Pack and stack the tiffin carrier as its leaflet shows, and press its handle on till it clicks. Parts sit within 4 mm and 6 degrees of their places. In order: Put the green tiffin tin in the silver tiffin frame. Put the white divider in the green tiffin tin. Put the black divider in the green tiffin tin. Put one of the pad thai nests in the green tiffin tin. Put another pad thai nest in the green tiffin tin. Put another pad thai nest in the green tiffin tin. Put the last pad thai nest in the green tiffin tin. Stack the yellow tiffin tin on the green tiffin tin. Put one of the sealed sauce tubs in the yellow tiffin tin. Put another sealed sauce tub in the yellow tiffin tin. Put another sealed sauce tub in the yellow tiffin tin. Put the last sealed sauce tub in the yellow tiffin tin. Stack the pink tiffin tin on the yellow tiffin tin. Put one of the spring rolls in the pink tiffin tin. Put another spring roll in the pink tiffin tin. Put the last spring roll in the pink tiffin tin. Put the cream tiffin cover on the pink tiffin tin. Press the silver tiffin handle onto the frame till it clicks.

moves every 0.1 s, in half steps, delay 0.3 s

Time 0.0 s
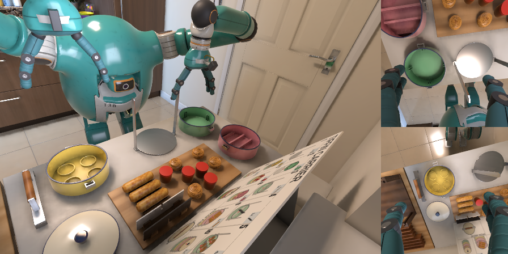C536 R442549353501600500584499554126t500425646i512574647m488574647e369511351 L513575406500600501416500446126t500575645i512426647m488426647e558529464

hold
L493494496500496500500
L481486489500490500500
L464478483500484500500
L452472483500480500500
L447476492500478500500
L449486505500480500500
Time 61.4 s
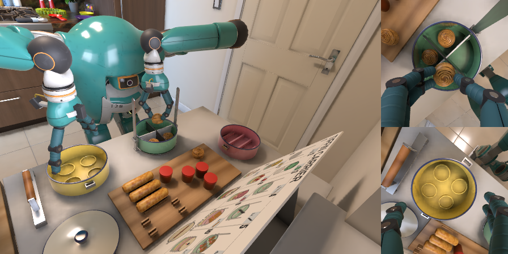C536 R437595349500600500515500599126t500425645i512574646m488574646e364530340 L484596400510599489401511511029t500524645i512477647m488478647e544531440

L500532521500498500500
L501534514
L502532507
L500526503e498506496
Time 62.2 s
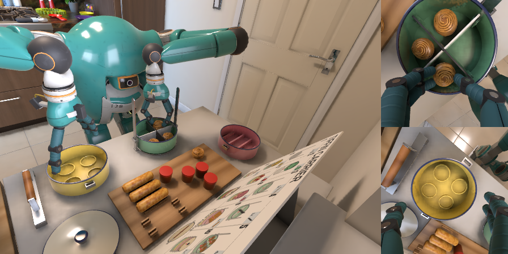C536 R437595349500600500515500599126t500425645i512574646m488574646e363530340 L484608405510599489401511509029t500524645i512477647m488478647e546537440

hold
Lt500496499i500503499m500503499
Lt500499500i500501500m500500501
Lt500501500i500498500m500498500
L502498501t500502500
L502488501
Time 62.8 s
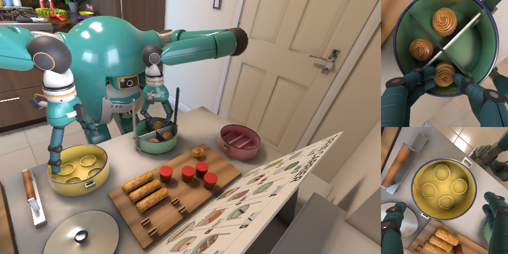C536 R437595349500600500515500599126t500425645i512574646m488574646e363531340 L484609405510599489401511510029t500524645i512477647m488478647e546537439

L500476500t500500499
L498462493500502500500i500499500m500498500
L499454483502506501500t500500501
L507454470503510503500t500501501m500499500
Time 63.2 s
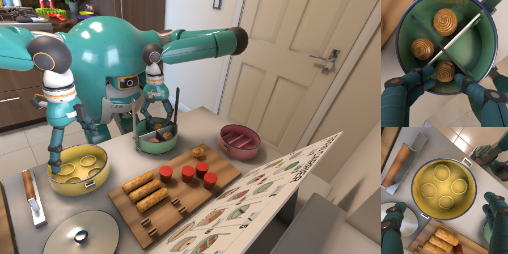C536 R437595349500600500515500599126t500425645i512574646m488574646e363531340 L484607405510599489401511509033t500526645i512476647m488476647e546537440

L518460457503514503500
L533468452505518504500
L547478448505520504500e513502516
L565492445505522504500
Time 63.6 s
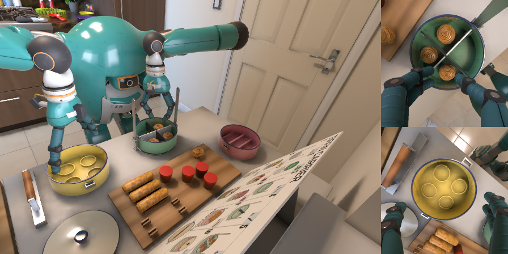C536 R437595349500600500515500599126t500425645i512574646m488574646e363531340 L485598400509599490402510515034t500526646i512475647m488475647e545533441

L578502445506524502500
L588512451507526504500
L590516455507526504500
L586522463506526502500
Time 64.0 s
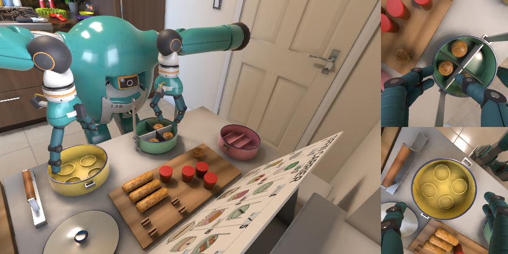C536 R437595349500600500515500599126t500425645i512574646m488574646e363530340 L496594389504600493405506530034t500526646i512475647m488475647e547534444

L577524468504524501500
L558520478503518500500
L539512485503510500500
L519506493501506498500
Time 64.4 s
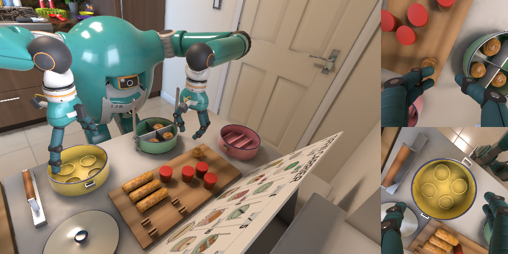C536 R437595349500600500515500599126t500425645i512574646m488574646e363530340 L515598380500600498412501548034t500526646i512475647m488475647e551540446

hold
hold
hold
hold
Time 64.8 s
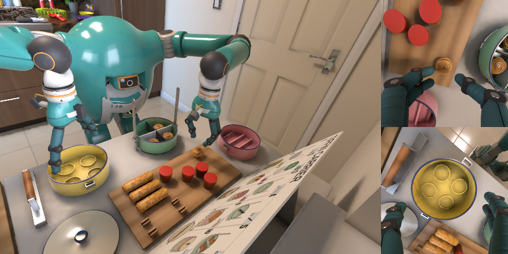C536 R437595349500600500515500599126t500425645i512574646m488574646e363530340 L522600378500600500416499554034t500526646i512475647m488475647e551543446

L500518500t500502500i500498500m500498500e500498500
L503536500e503510503
L504546501
L502548501
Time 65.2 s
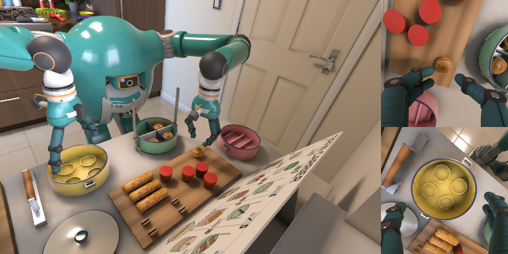C536 R437595349500600500515500599126t500425645i512574646m488574646e363530340 L522600378500600500416500554034t500526646i512475647m488475647e551543446

L500540500
L500528500
L500514500
hold
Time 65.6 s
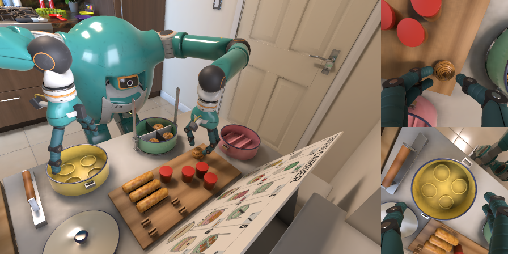C536 R437595349500600500515500599126t500425645i512574646m488574646e363530340 L523610378500600500416500554038t500528646i512473647m488473647e552547446

hold
L500502500t500495500i500505500m500504500
L500502500500498500500t500494500m500505500
L500502500t500494500i500505500m500505500
Lt500499500i500501500m500505500
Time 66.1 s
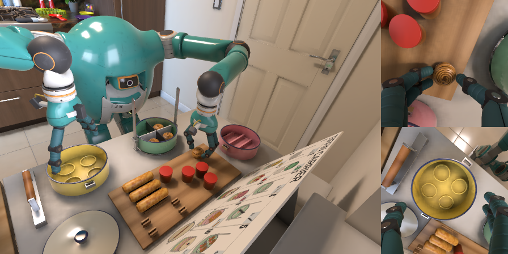C536 R437595349500600500515500599126t500425645i512574646m488574646e363530340 L523613378500600500416500554038t500528646i512473647m488473647e552549446

Lt500496498i500503499m500502499
Lt500493497i500506498m500504498
Lt500491497i500507498m500505498
Lt500493498i500505499m500504499
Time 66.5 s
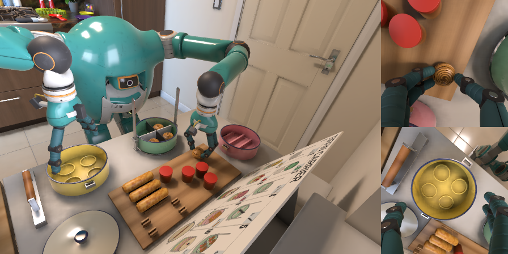C536 R437595349500600500515500599126t500425645i512574646m488574646e363530340 L523613378500600500415500553031t500525646i512476647m488477647e552549446

hold
Lm500504499
L500496500
L500492500i500506498m500505499
L500490500t500493498
L500488500500502500500
L497480500500508500500
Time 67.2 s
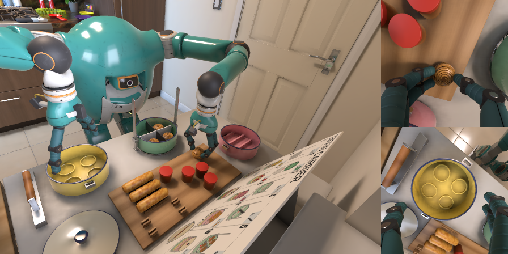C536 R437595349500600500515500599126t500425645i512574646m488574646e363530340 L522613378500600500415500553030t500523645i512476647m488477646e552549446

L492472504500514500500
L481462507500522497500t500492498
L470454511501530496500
L459454515500534494500m500505499
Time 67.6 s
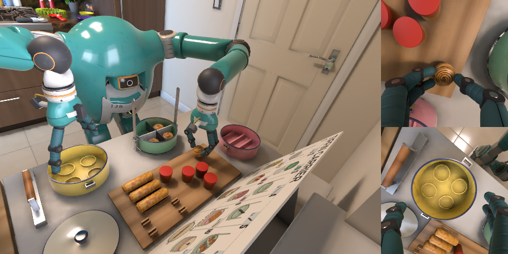C536 R437595349500600500515500599126t500425645i512574646m488574646e363530340 L522610378500600500417500556029t500523645i512477646m488477646e552547446

L453458518500536494500
L448466521500538494500
L442472522500536494500e488476490
L439478522500536494500e485474487
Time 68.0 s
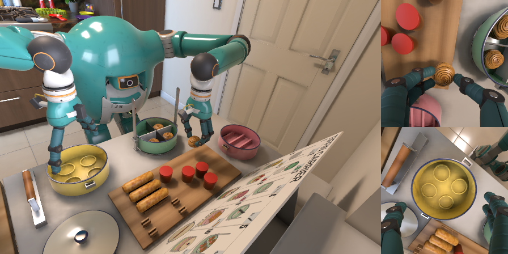C536 R437595349500600500515500599126t500425645i512574646m488574646e363530340 L516601380503600499430502571029t500523645i512477646m488477646e551543445

L438484524498536496500
L438492527500536497500
L438492524498536496500
L438500524498536496500
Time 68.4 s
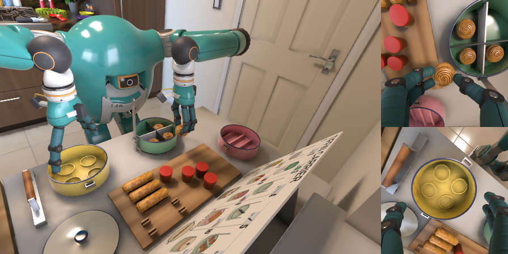C536 R437595349500600500515500599126t500425645i512574646m488574646e364530340 L505595385507600497452506587029t500523645i512477646m488477647e548537443

L438506524498536496500
L441510523497536497500
L446514520497532497500
L460514516498524499500
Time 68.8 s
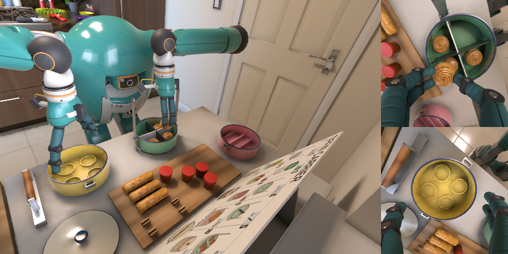C536 R437595349500600500515500599126t500425645i512574646m488574646e364530340 L491593390509599493477508597029t500523645i512477646m488477647e545536439

L473510511498516499500
L486504507500508500500
hold
hold
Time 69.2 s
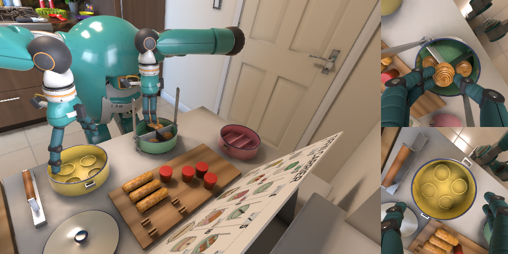C536 R437595349500600500515500599126t500425645i512574646m488574646e364530340 L480596394509599489500511599029t500523645i512477646m488477647e541536434

hold
L490512499
L479522500
L475530502
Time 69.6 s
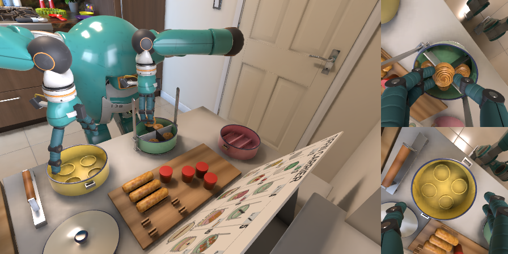C536 R437595349500600500515500599126t500425645i512574646m488574646e364530340 L478596395509599489504511599029t500523645i512477646m488477647e540537433

L476532503e484510481
L483534501i500507498m500506498e490510487
L493530502
L499526502499502502500
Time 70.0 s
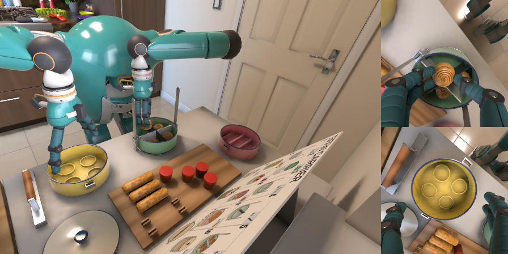C536 R437595349500600500515500599126t500425645i512574646m488574646e364530340 L475600395509599489504511599029t500523645i512477646m488477647e538539430

L500520500
L501510498
hold
L500500500
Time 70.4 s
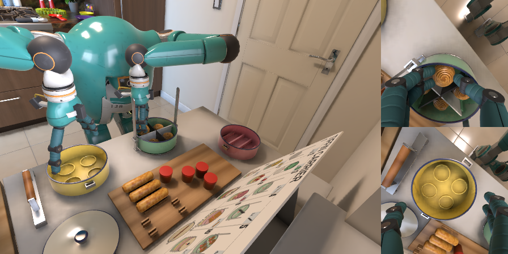C536 R437595349500600500515500599126t500425645i512574646m488574646e363530340 L473608395508599489504511599029t500523645i512477646m488478646e537541428

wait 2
Rt500495498i500504498m500505498
Rt500486492i500514493m500514493
Rt500478485i500523487m500523487
Rt500478483i500523485m500523485
Rt500485487i500516488m500516488
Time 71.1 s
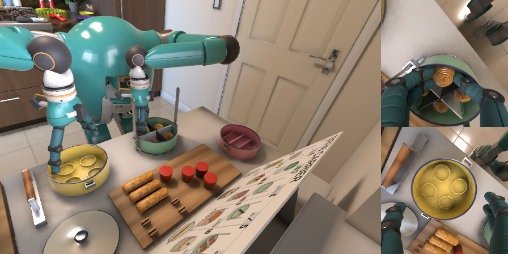C536 R437595349500600500515500599126t500423644i512576645m488576645e363530340 L473608395508599488504511599029t500523645i512477646m488478646e537542428

hold
hold
hold
R497520500t500504504i500495503m500495503 Lt500494498i500505499m500504499
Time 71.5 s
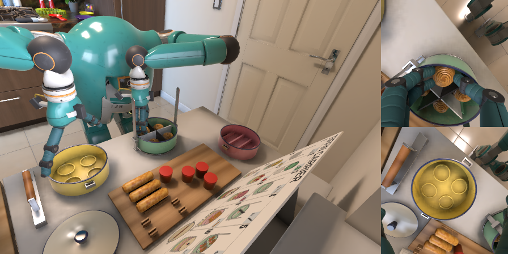C536 R437595349500600500515500599126t500399627i512600630m488601631e363530340 L473608395508599488504511599029t500523645i512477646m488478646e537542428

R496540499t500508508i500491506m500491506 Lt500498500i500502500m500501500
R494554498t500503502i500498501m500498501 Lt500501500i500499500m500499500
R497556500t500505504i500497502m500498501 L500498500t500502500i500498500m500498500
R499546502t500506504i500495502m500496502 L500488500
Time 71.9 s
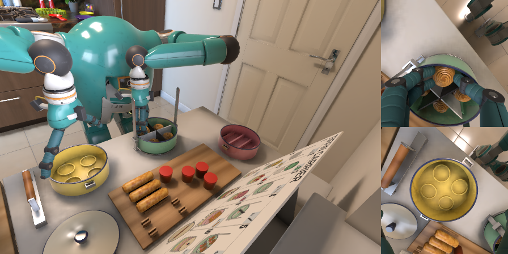C536 R437598349500600500515500599126t500400628i512599631m488599631e363531340 L473608395508599488504511599029t500523645i512477646m488477646e537542428

R500530500i500495503 L503474500
R500516500i500495503m500495503 L511460499t500501500i500501500
Ri500499501m500499500 L520456498i500501500
Rt500504503i500497502m500497502 L525460498
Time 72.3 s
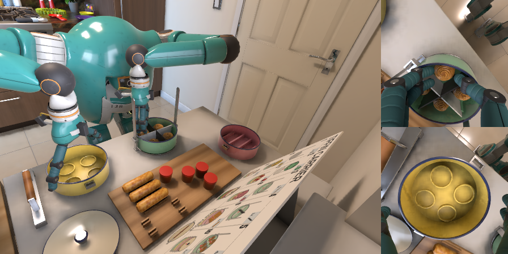C536 R437609349499600500515500599126t500407633i512593634m488594634e364534339 L473607395508599488504511599033t500525646i512475647m488476646e537542428

Rt500500501i500499501m500498501 L524468499501500498500i500499500
Rt500499499 L514480499i500499500
Rt500498499
hold
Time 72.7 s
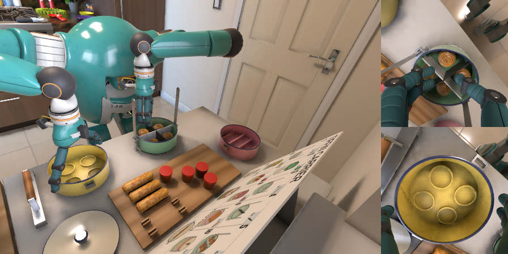C536 R437610349500600500515500599126t500410635i512591636m488592635e365534338 L476599395508599488505511599033t500526646i512476647m488475646e539538432

hold
L506502492496500502500t500499500i500501500m500501500
L514502483492502506500
L521502476491504511500
L523502472490504512500
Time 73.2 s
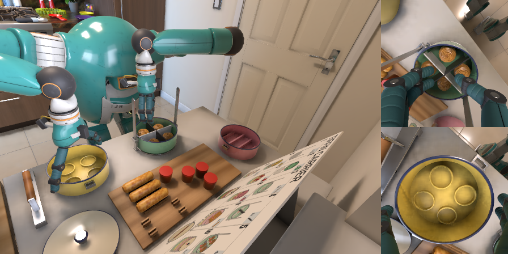C536 R437610349500600500515500599126t500408635i512590636m488590636e365534338 L478596395509599489505511599034t500526646i512475647m488475646e540536433

L522502474491504511500
L517500483494504508500
L508500491
L503500497
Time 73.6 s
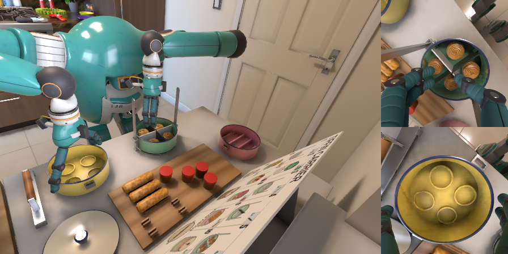C536 R437610349500600500515500599126t500409635i512590636m488590636e365534338 L482597390502598482506517598032t500525646i512476647m488476646e545539438

hold
hold
Lt500495500i500505500m500505500
hold
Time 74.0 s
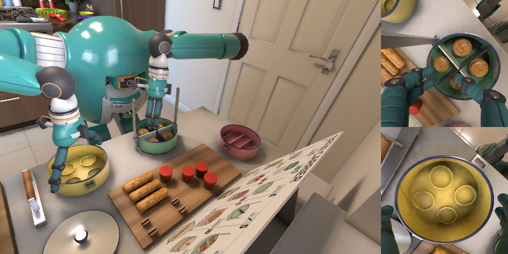C536 R437610349500600500515500599126t500409635i512590636m488590636e365534338 L484597388498598480507520598032t500525646i512476647m488476646e547541440

Lt500495500i500505500
Lt500495500i500505500m500505500
Lt500495500i500505500m500505500
Lt500495500i500505500
Lt500495500i500505500m500505500
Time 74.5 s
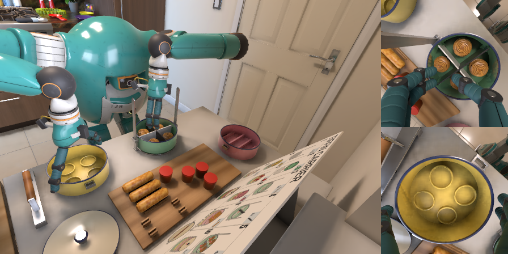C536 R437610349500600500515500599126t500409635i512590636m488590636e365534338 L484597388499598480507520598023t500520646i512480647m488480646e547541440

Lt500495500i500505500m500505500
Lt500495500i500505500m500505500
Lt500495500i500505500m500505500
Lt500495500i500505500m500505500
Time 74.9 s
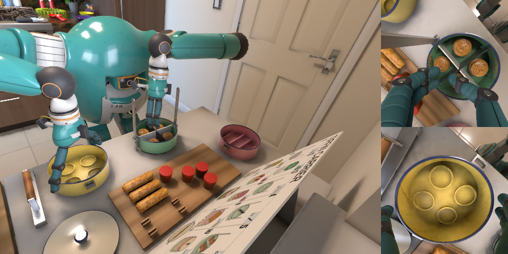C536 R437610349500600500515500599126t500409635i512590636m488590636e365534338 L484597388499598480507520598012t500514646i512486647m488485646e547541440

Lt500495500i500505500m500505500
L501506496t500499500i500502500m500502500
L500518487t500496499i500503499m500503499
L500530482t500493497i500505498m500505498
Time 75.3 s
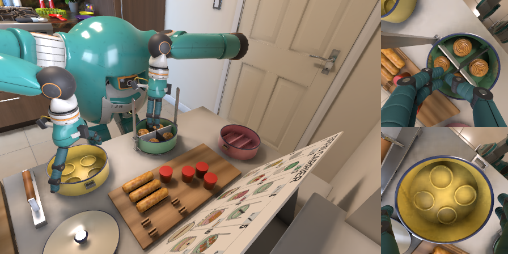C536 R437610349500600500515500599126t500409635i512590636m488590636e365534338 L484597388499598480507520598000t500508646i512491647m488491647e547541440

L500536482t500491496i500507497m500507497
L500534487t500495497i500504498m500504498e498514493
L501530496t500499500i500502500m500501500
L500522500t500499500i500501500m500501500
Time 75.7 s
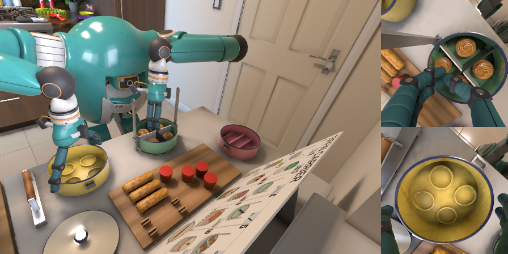C536 R437610349500600500515500599126t500409635i512590636m488590636e365534338 L484600385498598480507520598000t500504645i512495646m488495646e547544439

L500516500
L500510500i500502499
hold
Lt500497499i500503499m500503499
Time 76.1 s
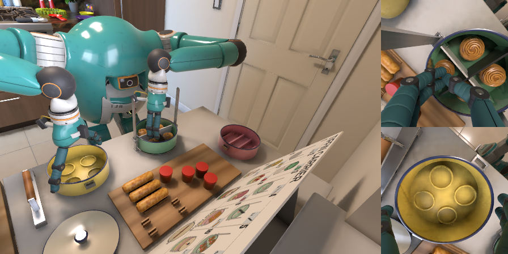C536 R437610349500600500515500599126t500409635i512590636m488590636e365534338 L484606384498598480507520598000t500504645i512495646m488495646e546547437

L500502500t500495497i500505498m500505498
Lt500494497
hold
L500504500t500496499i500503499m500503499
Lt500495498i500504498m500504498
Lt500497499i500503499m500503499
hold
Lt500496498i500504498m500504498
